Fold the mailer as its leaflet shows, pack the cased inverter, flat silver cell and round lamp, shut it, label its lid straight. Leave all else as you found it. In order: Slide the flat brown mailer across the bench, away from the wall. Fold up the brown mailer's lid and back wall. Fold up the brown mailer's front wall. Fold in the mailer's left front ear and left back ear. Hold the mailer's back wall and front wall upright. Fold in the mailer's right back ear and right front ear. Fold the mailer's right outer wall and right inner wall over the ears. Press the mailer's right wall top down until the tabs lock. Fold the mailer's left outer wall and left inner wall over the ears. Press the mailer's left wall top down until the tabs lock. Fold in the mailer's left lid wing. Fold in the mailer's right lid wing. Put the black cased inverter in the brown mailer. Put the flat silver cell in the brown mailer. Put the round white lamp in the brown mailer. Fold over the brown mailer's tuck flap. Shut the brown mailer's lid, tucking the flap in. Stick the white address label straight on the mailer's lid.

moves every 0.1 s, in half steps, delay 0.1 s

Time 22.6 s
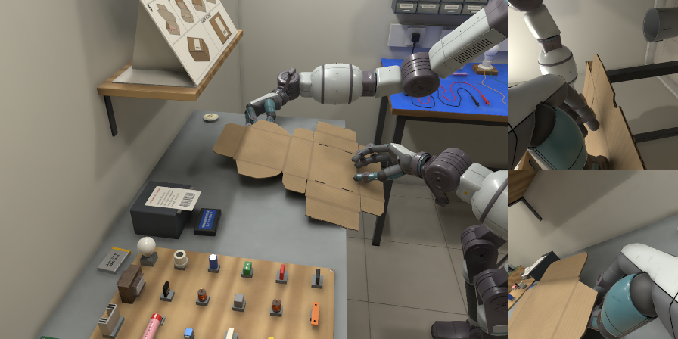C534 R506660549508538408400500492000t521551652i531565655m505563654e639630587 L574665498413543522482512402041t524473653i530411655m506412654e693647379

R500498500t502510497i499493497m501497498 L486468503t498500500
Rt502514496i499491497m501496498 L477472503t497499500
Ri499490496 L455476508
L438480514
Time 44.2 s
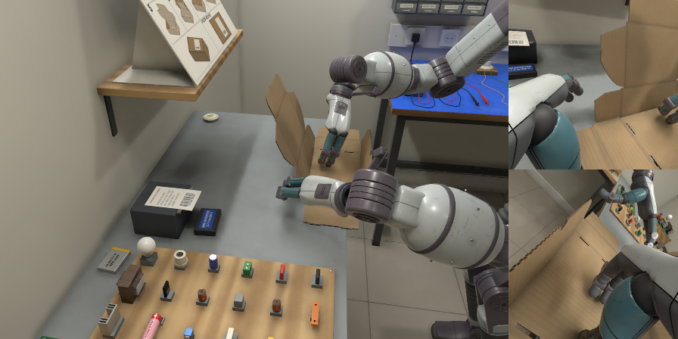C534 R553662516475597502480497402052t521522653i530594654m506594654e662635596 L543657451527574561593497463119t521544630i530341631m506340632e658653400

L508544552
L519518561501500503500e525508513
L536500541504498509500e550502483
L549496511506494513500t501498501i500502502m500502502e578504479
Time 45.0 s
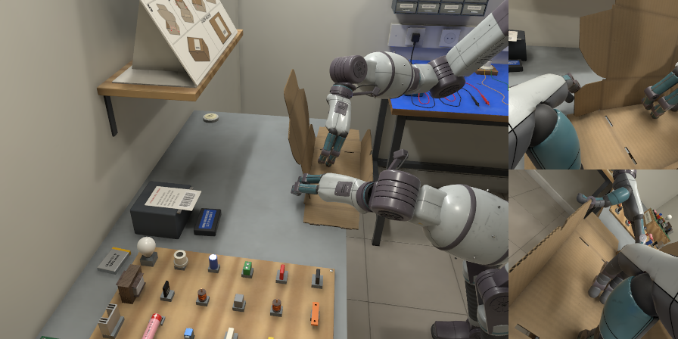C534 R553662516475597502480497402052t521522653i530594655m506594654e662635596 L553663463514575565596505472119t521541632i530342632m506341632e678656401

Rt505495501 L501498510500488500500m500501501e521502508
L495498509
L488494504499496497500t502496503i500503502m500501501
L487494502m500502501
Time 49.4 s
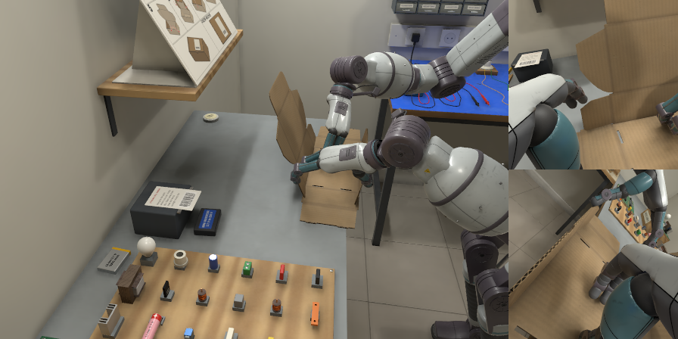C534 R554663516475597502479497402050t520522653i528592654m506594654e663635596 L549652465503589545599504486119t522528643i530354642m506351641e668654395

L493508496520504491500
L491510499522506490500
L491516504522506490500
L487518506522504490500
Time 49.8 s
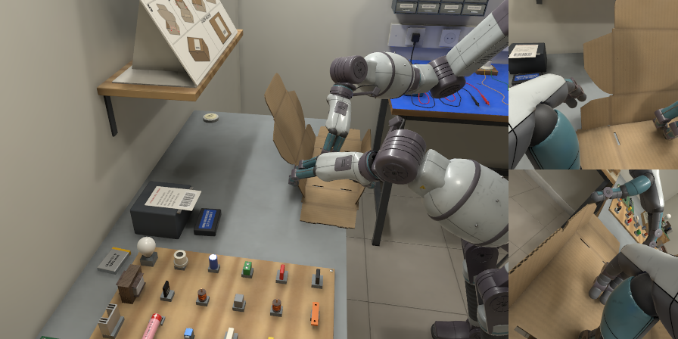C534 R554663516475597502479497402050t520522653i528592654m506594654e663635596 L548653464511580559598500482119t521534640i530350640m506350641e668653394

L487520511521504492500
L484524514521504492500
L483528516522506495500
L482530517521508496500
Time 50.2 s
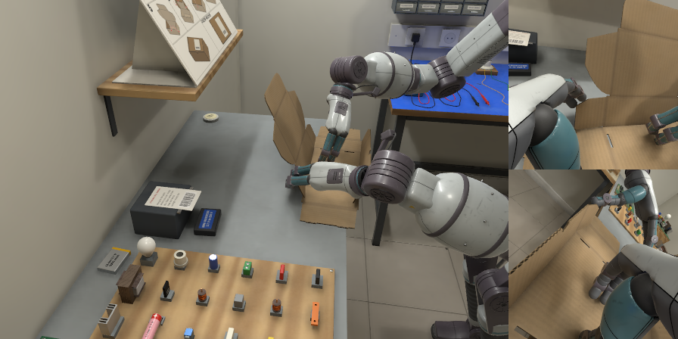C534 R554663516475597502479497402050t520522653i528592654m506594654e663635596 L546656466517569570598498479119t521534640i530350639m506350641e667654396

L481528519520508498500
L479526520520510498500
L480526521519510500500e480504525
L481524519517510499500t500501500e480504525
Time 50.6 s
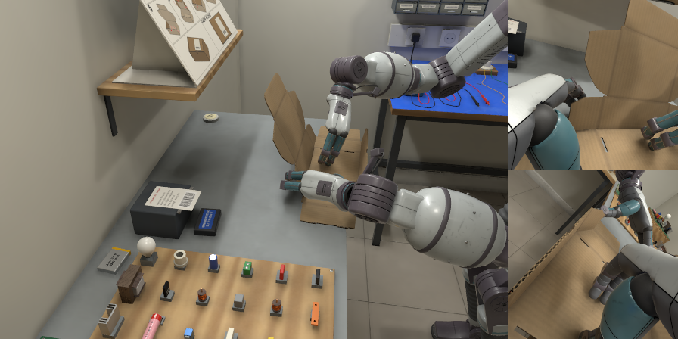C534 R554663516475597502479497402050t520522653i528592654m506594654e663635596 L543660470522559577596500472119t521534640i530350640m506350641e665654399

L489516514510506499500
L492508505504502500500
L497504501
hold
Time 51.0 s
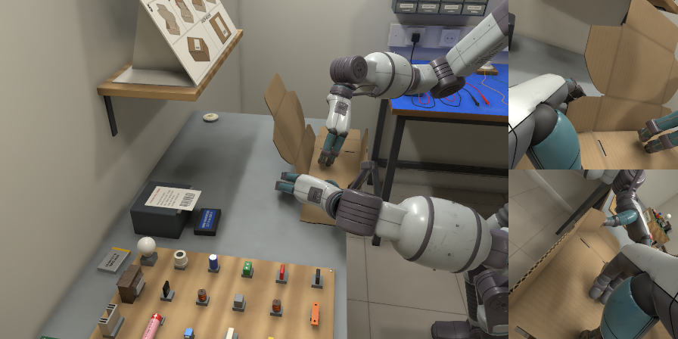C534 R553663516475597502479497402050t520522653i528592654m506594654e662635596 L541662473527553581594502467119t521535640i530350640m506350641e661655402

Lt500499500
hold
L499506502
L499508502
hold
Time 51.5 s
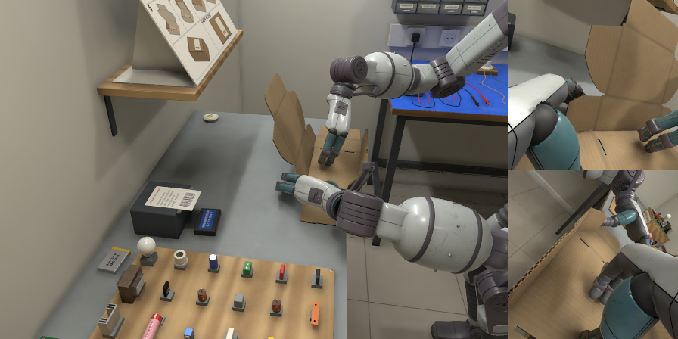C534 R554663516475597502479497402050t520522653i528592654m506594654e662635596 L542663472526553581595502468119t521535640i530350640m506350641e662655402

hold
hold
L499498497486496501500t500501499i500502502m500503502
L503492495474490501500i500506505m500507505
L505486491468488502500i500509507m500510507
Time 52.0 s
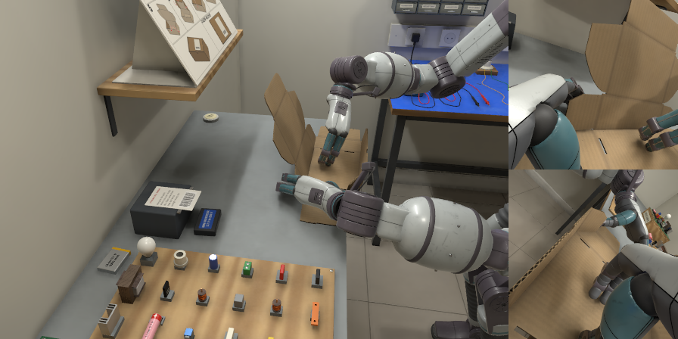C534 R554663516475597502479497402050t520522653i528592654m506594654e663635596 L542663472526555579595501468119t521535639i530350640m506350642e662655401

L505486491468488502500t501500500i500511508m500511508
L505488491468488502500i500505504m500505503
L504490493468488502500i500501500m500504503
L506490494468488502500t501492504i500506501m500501499
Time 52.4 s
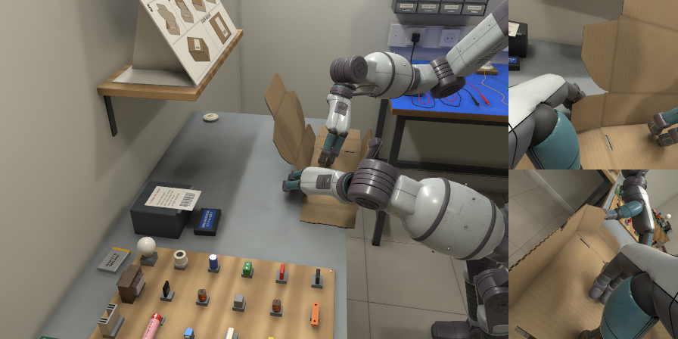C534 R553663516475597502479497402050t520522653i528592654m506594654e662635596 L543661469517574565598496478119t521536638i529360648m506362650e664653396

L506488494470488503500t501483509i500513504m500505500
L505490496481494505500t501475511i500518505m500508500
L504494498492500505500i500514504
L503498499500502504500t501482505i500514504m500509503
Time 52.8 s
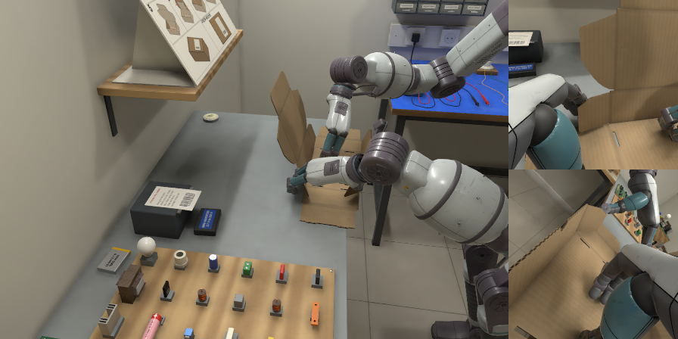C534 R554663516475597502479497402050t520522653i528592654m506594654e662635596 L545658468512584553599496485119t521518648i529374652m506368650e664653395

L504498500501502505500t501481504i500517506m500513505
L504498500501502505500t500482503i500516506m500513505
L504498500501502505500t500481503i500517502m500514502
L504500500501502505500t500479504i500519497m500518499
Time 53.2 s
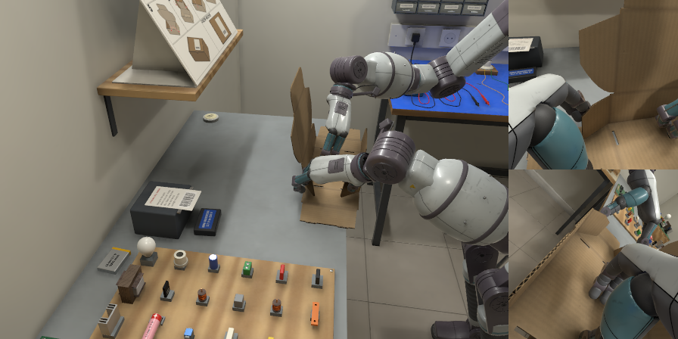C534 R554663516475597502479497402050t520522653i528592654m506594654e663635596 L546657467509584553599500484095t521500653i529388657m506380655e666653395

L503500502500502504500t501484503i501516496
L503498507497500505500t501485501i501511497m500510499
L503496511494498506500t501491499i501509498m500510499e508504514
L502496515491498506500t502497498i500502499m500506500
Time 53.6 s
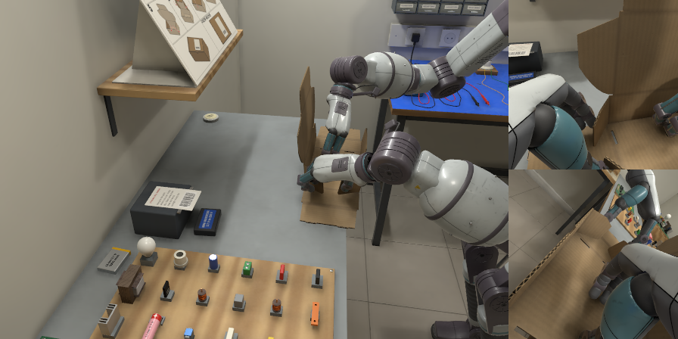C534 R553663516475597502479497402050t520522653i528592654m506594654e663635596 L547657468506585552598504483056t520479656i530407654m506399654e669654395

L501498517490498505500t501503498i500499500m500503500
L503498523486498508500t501507499i500493501m500497501
L504498528484496507500t501511499i500487501m500491501
L503500523488498504500t501512500i500485501m500489501
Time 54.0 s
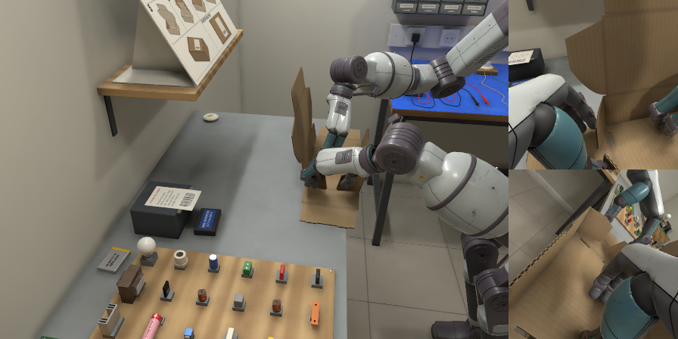C534 R553663516475597502479497402050t520522653i528592654m506594654e663635596 L548656471500589545598508484057t521481654i530406654m506402654e669655399

Lt501511499i500487500m500491500
Lt501508499i501491499
L497504501t501506499i501494499
hold
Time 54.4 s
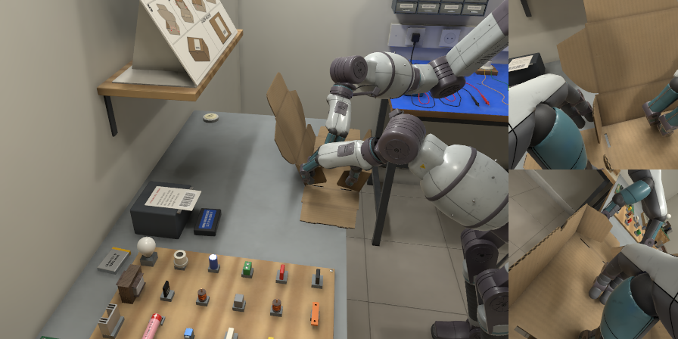C534 R554663516475597502479497402050t520522653i528592654m506594654e662635596 L549655473499591541598508485081t521492653i529391655m506392654e669655399

hold
Li500500501
Lt502500500i500501500
L501502510499498495500i500502500
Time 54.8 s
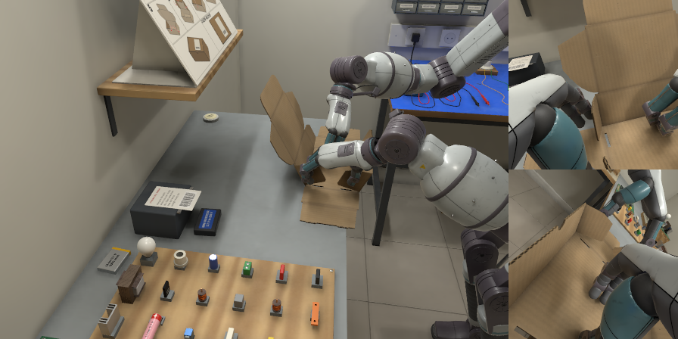C534 R553663516475597502479497402050t520522653i528592654m506594654e662635596 L549655473499591542598508485086t521496653i530388654m506391654e669655399

L507500523497498489500t502500501m500499500
L509500536497500489500t502503501i501498500m500495500
L510502541498502492500t502504501i501497501
L506504532t502505500i501497500
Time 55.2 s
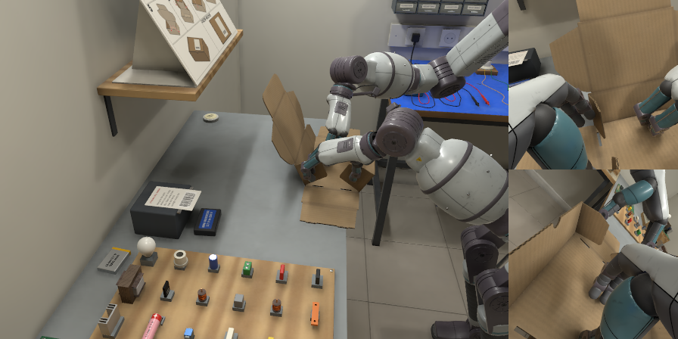C534 R553663516475597502479497402050t520522653i528592654m506594654e662635596 L551655478504591540599502485090t521497653i530386654m506388654e666655404

L503502518499502497500i501498500
L496502495501500498500
L490502478500498500500
L486504466501498503500t501501500
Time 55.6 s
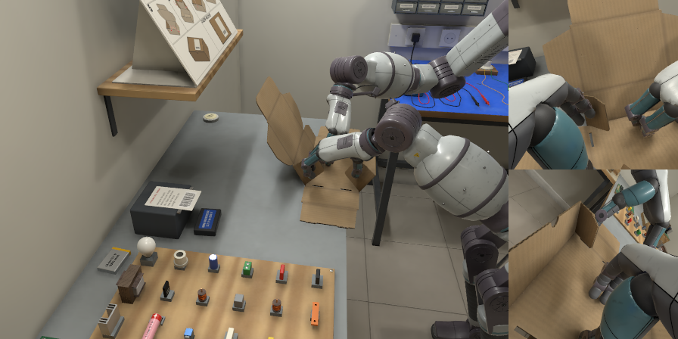C534 R554663516475597502479497402050t520522653i528592654m506594654e663635596 L551655479505591540599501485093t522499653i530385654m506387654e665656405

L484504465501502505500t501501500m500499500
L484500460501502505500t501505500i500496500m500495500
L483490455t500501500i499499500m500499500
L485488458504502498500t499502500i499497500m500496500
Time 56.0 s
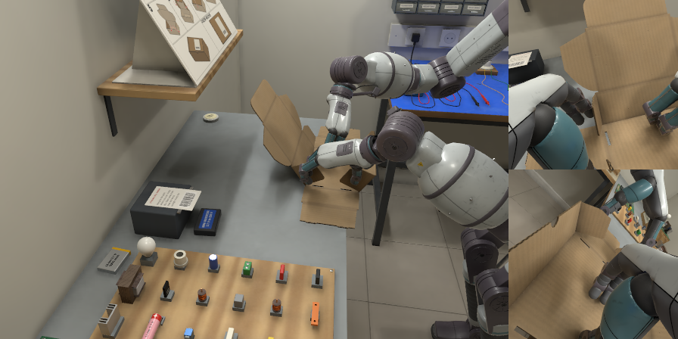C534 R554663516475597502479497402050t520522653i528592654m506594654e663635596 L549654471502591541599505485098t523502653i531383654m506384654e667654399

L486494468511504493500t499503500i499496500m500494500
L490502482518504490500t499507500i500495501m500491500
L492504490519504488500t499509499i500491500m500489500
L492506498519504488500t500510497i500490498m500489499
